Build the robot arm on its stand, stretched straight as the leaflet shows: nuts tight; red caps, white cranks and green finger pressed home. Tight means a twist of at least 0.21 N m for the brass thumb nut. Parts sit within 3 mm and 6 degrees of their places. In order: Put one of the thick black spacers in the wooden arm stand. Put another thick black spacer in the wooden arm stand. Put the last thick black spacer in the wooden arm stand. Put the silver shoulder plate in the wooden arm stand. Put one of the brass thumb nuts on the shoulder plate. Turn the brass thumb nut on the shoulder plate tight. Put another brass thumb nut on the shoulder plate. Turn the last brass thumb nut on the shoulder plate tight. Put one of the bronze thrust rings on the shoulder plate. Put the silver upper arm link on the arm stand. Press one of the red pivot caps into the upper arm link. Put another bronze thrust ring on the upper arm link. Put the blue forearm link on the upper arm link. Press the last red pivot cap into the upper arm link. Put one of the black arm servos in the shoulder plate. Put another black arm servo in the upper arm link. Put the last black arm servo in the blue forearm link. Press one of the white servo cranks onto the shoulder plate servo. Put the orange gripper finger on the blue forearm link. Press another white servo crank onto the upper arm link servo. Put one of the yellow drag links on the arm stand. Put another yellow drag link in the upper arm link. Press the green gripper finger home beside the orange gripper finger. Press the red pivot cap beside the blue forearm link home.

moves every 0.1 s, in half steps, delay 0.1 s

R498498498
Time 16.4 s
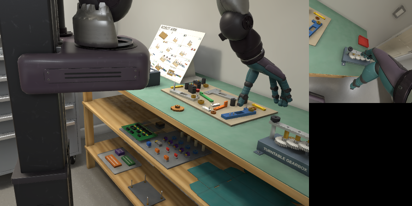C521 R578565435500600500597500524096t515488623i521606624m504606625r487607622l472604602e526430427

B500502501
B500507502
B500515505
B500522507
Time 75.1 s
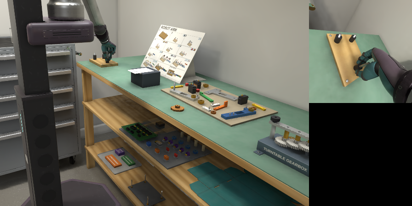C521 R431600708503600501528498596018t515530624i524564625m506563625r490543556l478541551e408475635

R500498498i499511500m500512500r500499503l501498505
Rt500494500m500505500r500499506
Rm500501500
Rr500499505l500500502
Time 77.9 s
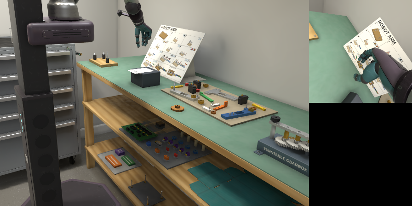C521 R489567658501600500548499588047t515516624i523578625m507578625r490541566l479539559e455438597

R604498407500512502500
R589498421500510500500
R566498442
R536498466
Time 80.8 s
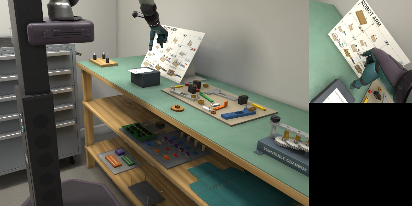C521 R509567642500600500554500584071t515488623i515606624m506543575r490541566l479539559e472440578

R545498456500506500500t500517500i500488502
R575498433500508500500t500516496
R591500419500510500500t499512489i499489497
R600498410500510500500t500512484i499490491
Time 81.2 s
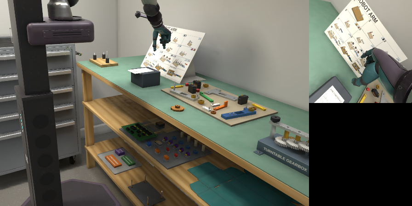C521 R514567637500600500556500583050t516504623i516595626m506543575r490541566l479539559e475441572

R604498407500510500500t500506491i500488484
R606498407502512500500t500504494i501491487
R606498407502512500500t500504497i500499502m500500499r500500499
R604498407500512500500t500502497i500501500r500499500
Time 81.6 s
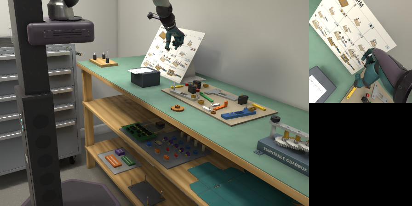C521 R531567622500600500561500579032t516514610i515579611m506543575r490541566l479539559e483446554

R604498407500512500500t500500501i500499498e529562390
R604498407500512500500t500501501i501494494m500500499r500500499l500500499e524566396
R606498405500512500500t500500499i500501500m500500501r500501500l500500501e521570405
R604498405500512500500t500503498i500500502m500500499r500501499l500500499e517568419
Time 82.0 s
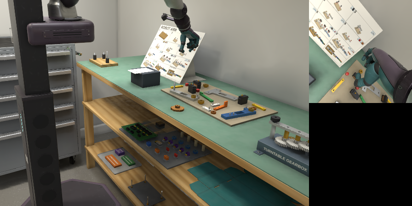C521 R548567608500600500566500575029t516516608i516578611m506543574r490540566l479539559e488456537

R604498407500510500500t500505498i500498501m500500497r500500497l500500498e514568432
R602500407500510498500t500499500i500499496m500500501r500500501l500500501e513570442
R602500409500512498500m500500502l500500501
R600508410502512498500r500500502
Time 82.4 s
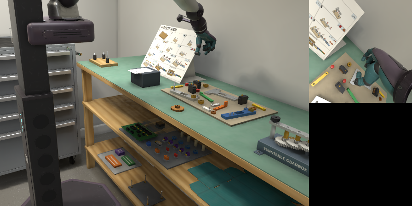C521 R565567593499600500570501571025t516520606i516576611m506543572r490540564l479539558e491467524

R597522414502512500500t500498500i500501499
R582554426500510500500
R562586444
R536612467
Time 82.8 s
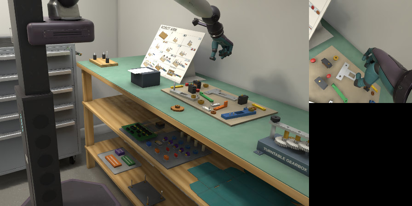C521 R582570578499600501575500566029t516516607i516578608m506543575r490540566l478539559e493480519

R518622484500502498500
R505614493
R498594498
R496560500
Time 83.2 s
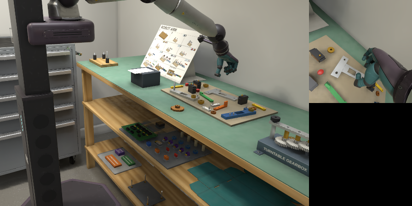C521 R587589574499600501576500565030t516516607i516578608m506543575r490540566l478539559e497496521

hold
hold
hold
hold
